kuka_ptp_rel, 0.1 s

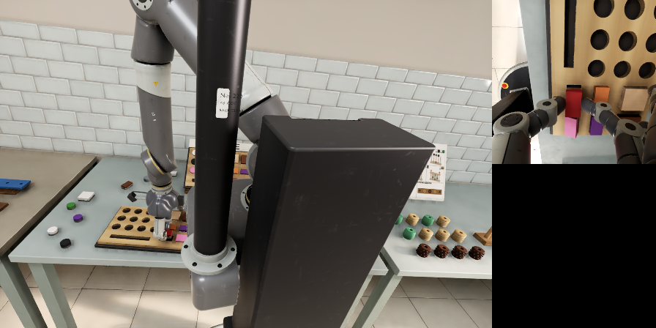R joints -51 42 -5 135 38 2 23, 315 248 60, 5 -1 -100, 97 -25 5, 21, tips 0 -24 176, 30 111 168, 0 20 178, -30 111 168. Torso joints 880. Base. Camera -347 206 689, 84 -27 -48, -24 -96 11

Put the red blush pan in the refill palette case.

PTP_REL {A1 0.66, A2 0.54, A3 0.50, A4 -0.20, A5 0.03, A6 -0.55, A7 -0.02}
GRIP(5.6)
